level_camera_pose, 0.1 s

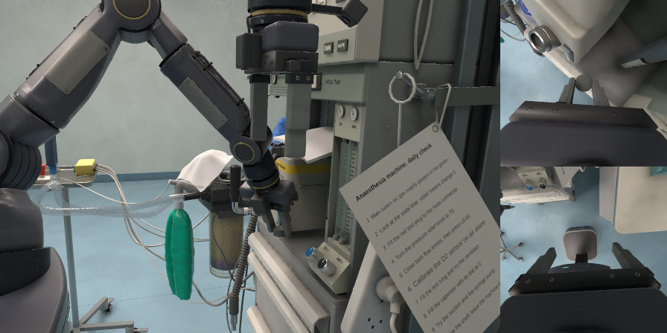R 30 59 441, 0 100 0, 29 0 -96, 110. L 71 307 792, 30 90 32, 81 -7 -58, 31. Camera 360, 0 21 98, 100 -2 0
R507515360500600500529500404110 L518577448530590532581493442031

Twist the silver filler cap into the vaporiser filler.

L512571449528592528594481470000
